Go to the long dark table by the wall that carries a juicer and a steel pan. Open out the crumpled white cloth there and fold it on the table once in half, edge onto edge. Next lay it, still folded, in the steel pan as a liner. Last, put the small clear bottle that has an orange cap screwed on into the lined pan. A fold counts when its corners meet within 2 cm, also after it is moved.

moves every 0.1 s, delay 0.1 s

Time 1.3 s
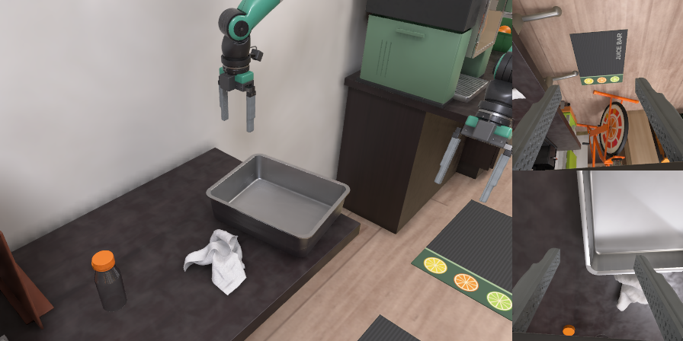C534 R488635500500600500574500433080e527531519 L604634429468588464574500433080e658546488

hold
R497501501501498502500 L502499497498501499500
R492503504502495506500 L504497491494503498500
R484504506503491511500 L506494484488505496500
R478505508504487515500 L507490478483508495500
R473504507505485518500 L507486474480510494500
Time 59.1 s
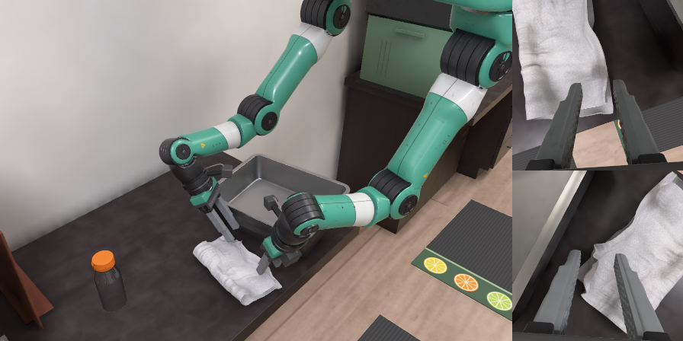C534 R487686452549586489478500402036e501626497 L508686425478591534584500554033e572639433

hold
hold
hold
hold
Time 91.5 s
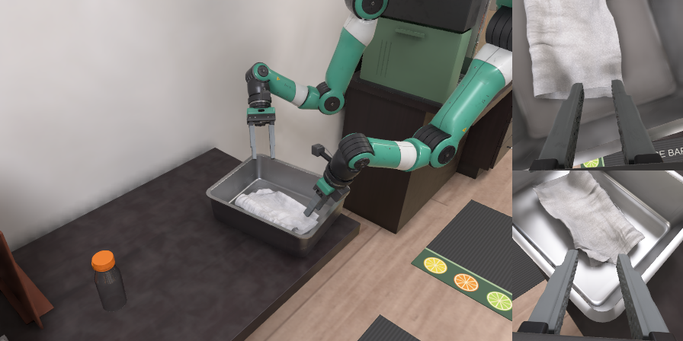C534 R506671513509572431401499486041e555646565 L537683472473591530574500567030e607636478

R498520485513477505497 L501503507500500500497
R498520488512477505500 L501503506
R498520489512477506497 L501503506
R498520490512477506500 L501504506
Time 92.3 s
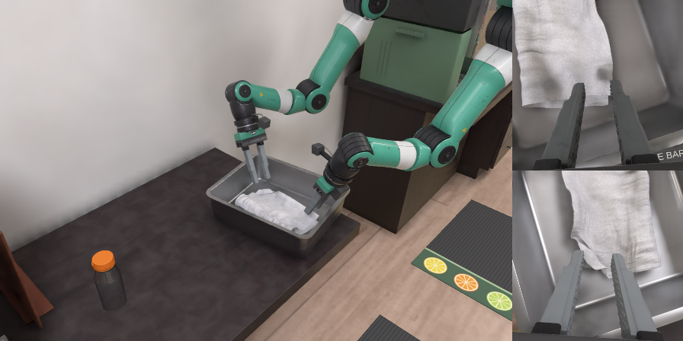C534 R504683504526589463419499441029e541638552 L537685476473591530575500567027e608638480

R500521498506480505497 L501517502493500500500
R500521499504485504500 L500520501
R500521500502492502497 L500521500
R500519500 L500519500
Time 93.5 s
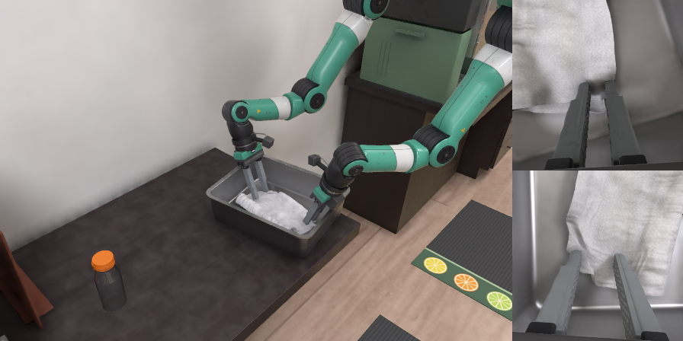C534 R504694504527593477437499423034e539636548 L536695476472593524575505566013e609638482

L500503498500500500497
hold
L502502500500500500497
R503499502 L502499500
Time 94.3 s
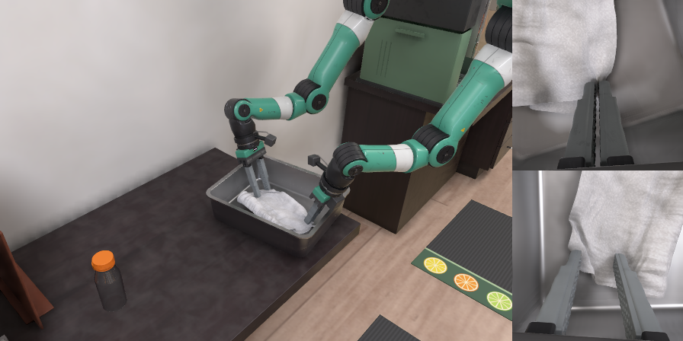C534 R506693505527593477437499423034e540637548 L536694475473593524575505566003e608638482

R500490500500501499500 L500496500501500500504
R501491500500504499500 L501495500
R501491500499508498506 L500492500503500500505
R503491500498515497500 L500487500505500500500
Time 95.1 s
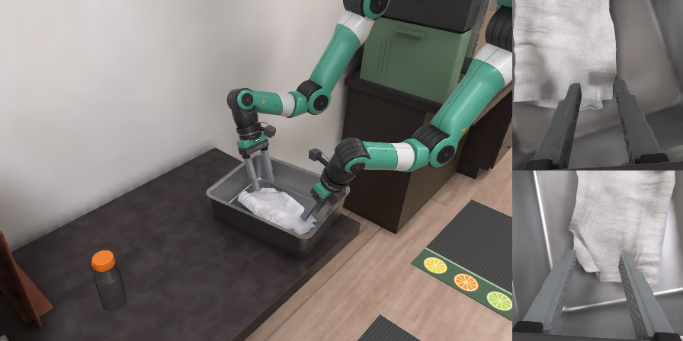C534 R507686505525591467421500439050e544640552 L536687475472591530575501566040e608637479

R504493505496518497500 L506485501
R503495503 L504490501501500500500
hold
L501498500
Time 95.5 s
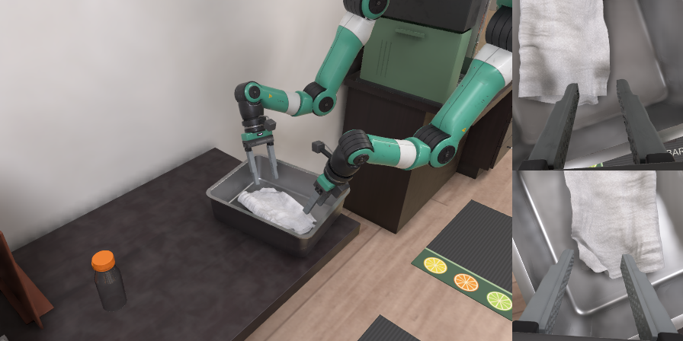C534 R508684507521589460411500454050e548642555 L538682475473591530575500567040e608637479

hold
hold
R498501499501498500497
R496502497501495501500
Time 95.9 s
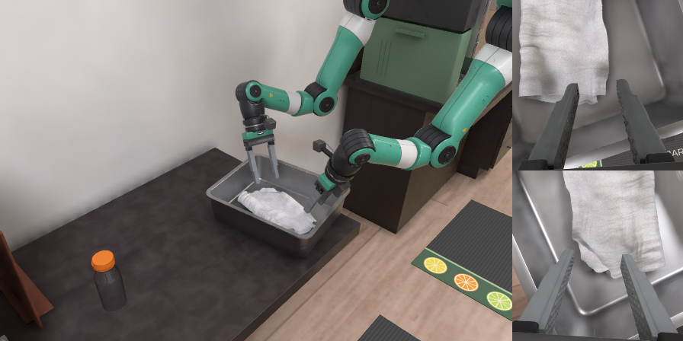C534 R508684507521589459411500455050e548642555 L538682475473591531575500567040e608637479

R492504494502490501500
R490506492502487502497
R488506491503484502500
R487508491503483502497
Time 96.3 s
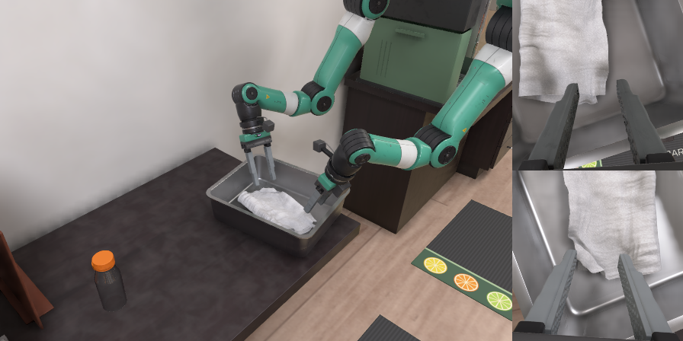C534 R506685505523590463416500446045e543639552 L538682475473591531575500567040e608637479

R489512492505482502500
R492517494507482502497
R496521497507485501500
R499522499506489501497
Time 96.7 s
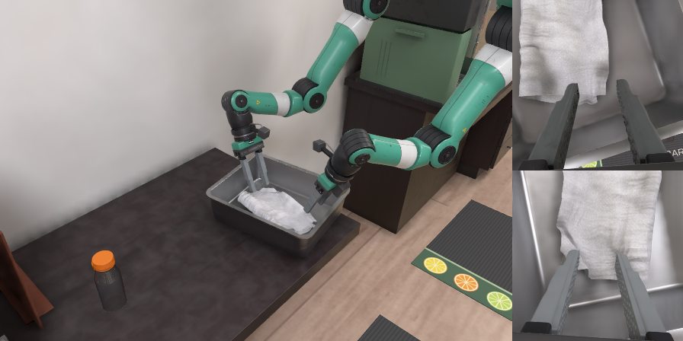C534 R503688503527592471426501433039e538636548 L538682475473591531575500567040e608637479

R500519500
R500514501
R501509502501499500497
R502505503
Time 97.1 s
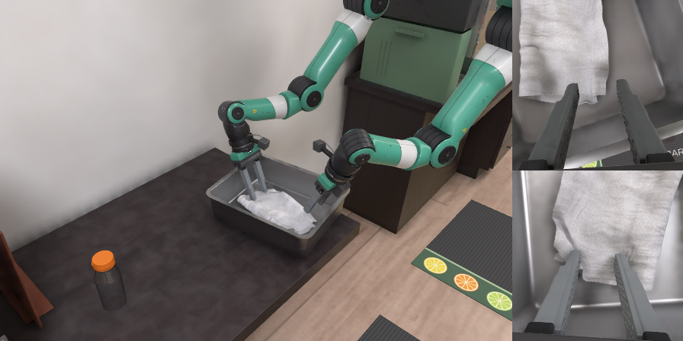C534 R503694502529593479432504426033e535633545 L538682475473591531575500566040e608637479

R504504505500500500497
R505504506
R506504506501501500497
R507504506
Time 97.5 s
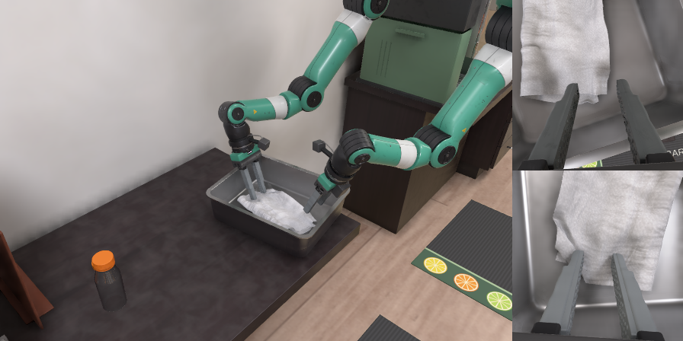C534 R503694503529593478433504426030e536634546 L538682475473591531575500566040e608637479

R507504506501500500504
R507504506
hold
hold
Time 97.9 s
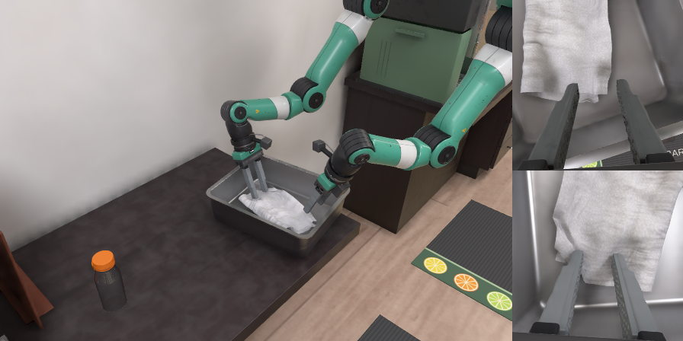C534 R504694504528593479433503426031e538635547 L538682475473591531575500566040e608637479

R504504503
hold
hold
hold
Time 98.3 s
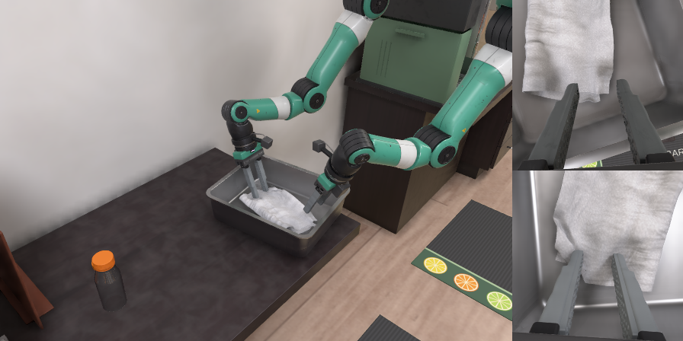C534 R504694505528593479433503426031e538636547 L538682475473591531575500566040e608637479

hold
R503503502
R503498502
R503493502501501499503
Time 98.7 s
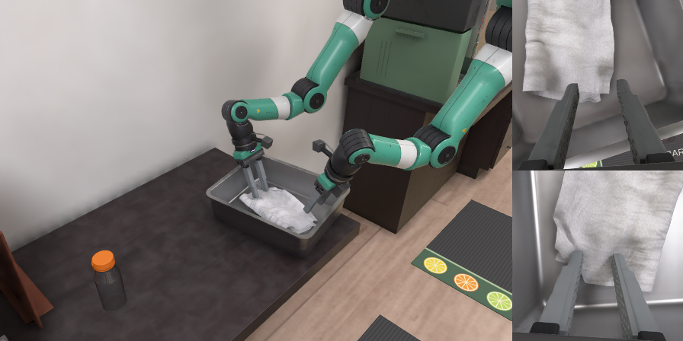C534 R504694505528593479433503426031e538636547 L538682475473591531575500566040e608637479

R503489501500505500500
R503487500499509501509
R504485500498515502500
R506484502497520502507
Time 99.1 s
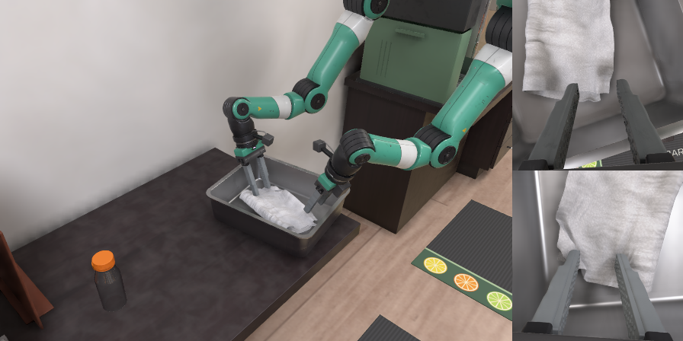C534 R505691505527594477429503430040e540637549 L538682475473591531575500566040e608637479

R508483504496523501500
R508483505495525499503
R508486506495522498500
R506489505496518498500
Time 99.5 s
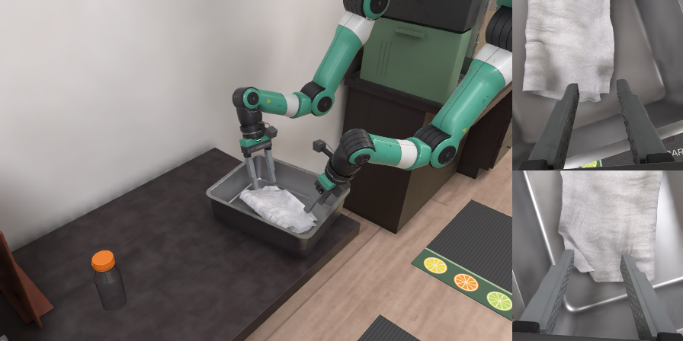C534 R507686506519593468414500449050e547642554 L538682475473591531575500566040e608637479

R504493503
R502496501499506499500
hold
R500500500
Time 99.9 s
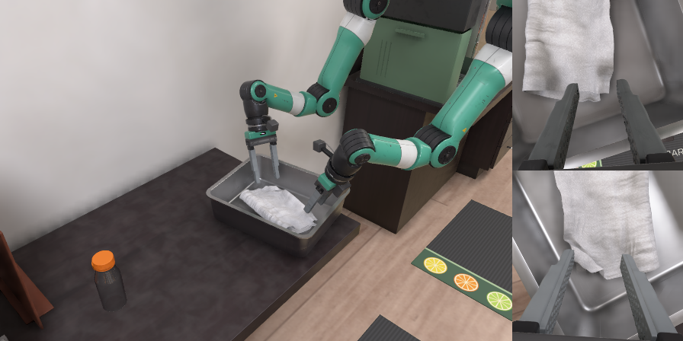C534 R509684507516591463408500460050e550643555 L538682475473591531575500566040e608637479

hold
hold
R499502498500500500497 L498500500500500500497
R498504495500501500500 L495500500500501500500
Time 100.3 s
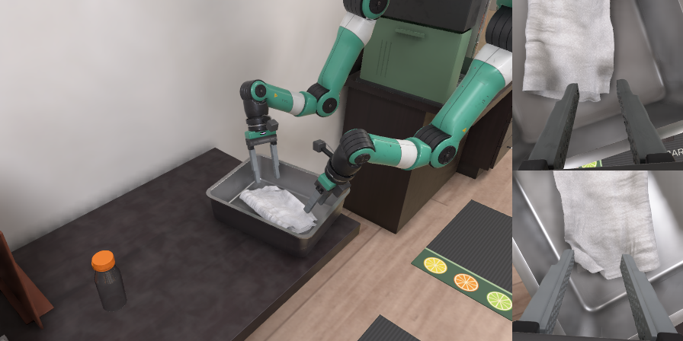C534 R509684507516591463408500460050e550643555 L538682475473591531575500566040e608637479

R496506492500502500500 L491500500499502500500
R495508489500503500500 L488500500499503500497
R494511487499503500500 L486500501499504500500
R494513486499504500500 L484500501500504500497
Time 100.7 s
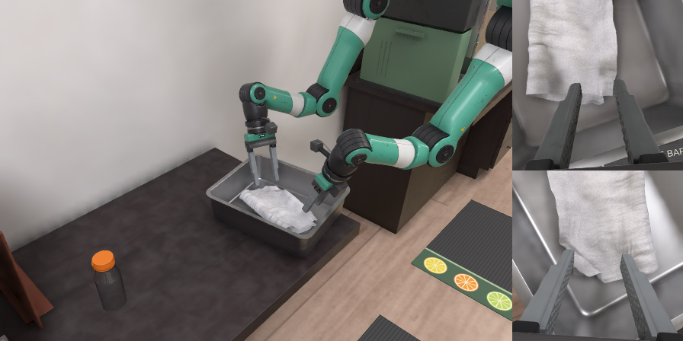C534 R508685505516591463408500462050e549643555 L536682475473591531576500565034e606636479

R494518488499504500500 L482500502502503501500
R496521492500505501497 L480500503503502502497
R498522496500505501500 L481500504503501503500
R499519498500505501497 L484500504503500503497
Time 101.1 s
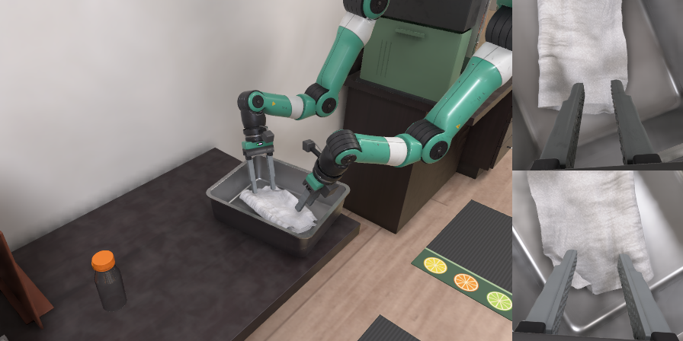C534 R506691501514591462406500466044e549642554 L530682476474591533578500562028e600632477

R498512496500504500500 L486500504
R497506492500504500497 L487501503501500501497
R495503488 L486502502
R495503486500503500497 L486502502500500500497
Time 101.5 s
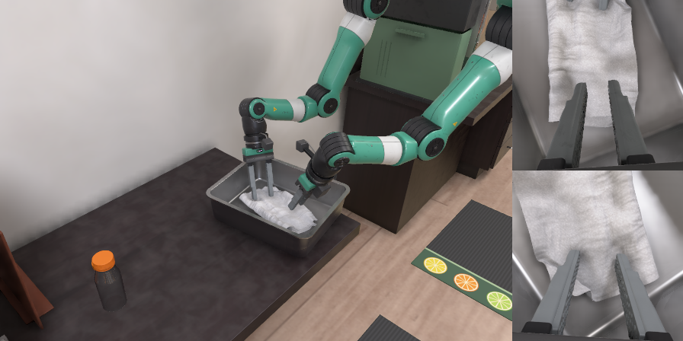C534 R505694500512591461405500470038e549642554 L526682477472589535578500562022e599630477

R495503485500503500500 L486503502
R496502486500504500497 L486502502500500501497
R498497490499504500500 L489502501
R500491496498504499497 L491502501500500500497
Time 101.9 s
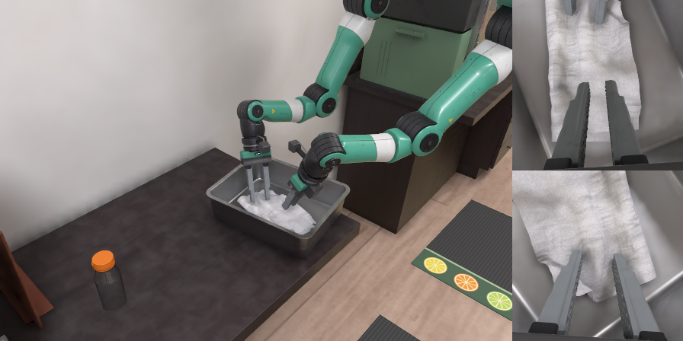C534 R503694496511591460403500474032e547641551 L521683478472589535578500562016e594626476

R502482504497505499500 L491502502500499500500
R503475512496506499497 L489503503500498500497
R506478522498506500500 L488504504500497500500
R510485531501506500497 L488504504500496500497
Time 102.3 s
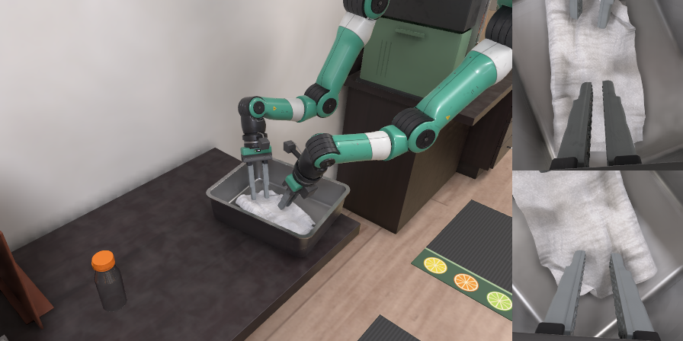C534 R504689497509590457402500479026e550643553 L518684479472589535578500563010e591624476

R510491532503505500500 L489504504500496500500
R509495528503504500497 L491503503500497500497
R506497519 L493502502
R503499510502501500497
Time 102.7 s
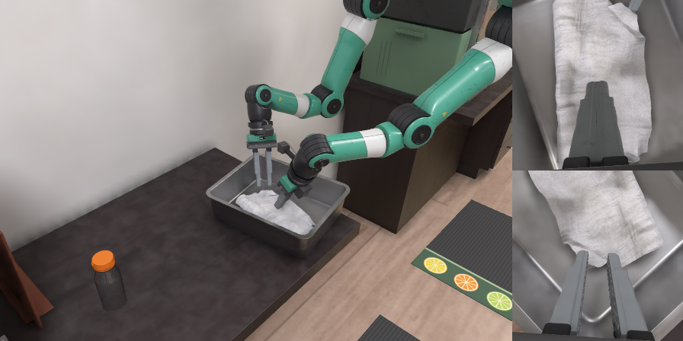C534 R506686505506591458401500484020e553644557 L515685480471589534576500566000e589622477

R501500504
R500500501501500500497
hold
R500500500500500500497
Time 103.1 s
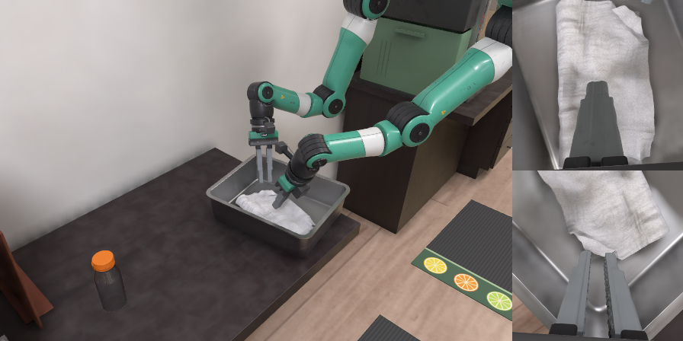C534 R507686508506591460401500485014e555645558 L514685480470589534575500566000e589621477

hold
R500500500500500500497
hold
R500500500500500500497 L500501500500499500500
